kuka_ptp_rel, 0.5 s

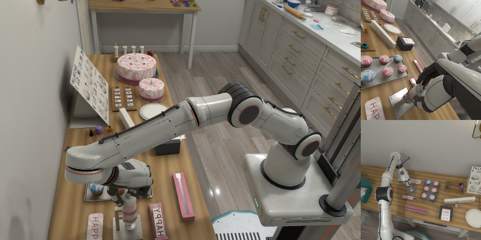R joints -19 50 58 -65 136 109, 638 126 982, 2 -2 -100, -76 -64 0, 38, tips 21 36 177, 34 93 178, 8 97 178, -15 61 80, -31 59 72. Torso joints 541. Base. Camera 579 708 1734, -11 -79 -60, -99 8 8

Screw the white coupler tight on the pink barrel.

PTP_REL {A1 6.93, A2 4.66, A3 -8.12, A4 12.39, A5 9.88, A6 24.30}
GRIP(23.0)
